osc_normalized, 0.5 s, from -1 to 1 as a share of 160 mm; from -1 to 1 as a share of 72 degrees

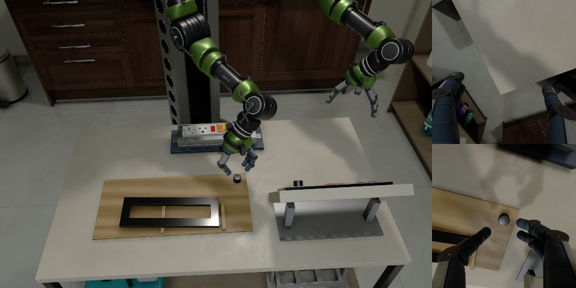R 603 -256 868, 3 1 -100, 19 98 1, 43, tips 0 -31 145, 12 29 146, -12 29 146. L 658 171 957, 0 0 -100, -86 -51 0, 126, tips 0 75 145, 12 -74 147, -12 -74 147. Base. Camera 1206 -717 1762, -59 37 -72, 55 83 -2

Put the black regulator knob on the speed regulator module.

[0.002, 0.003, -0.062, -0.006, 0.014, -0.004, 0.32, 0.000, 0.000, 0.000, 0.000, 0.000, 0.000, 0.000, 0.000, 0.000, -0.002, 0.000, 0.002, 0.000, 0.000, 0.000, -1.00, 0.000, 0.000, 0.000, 0.000, 0.000, 0.000, 0.000, 0.000, 0.000, 0.000, 0.000, 0.000]
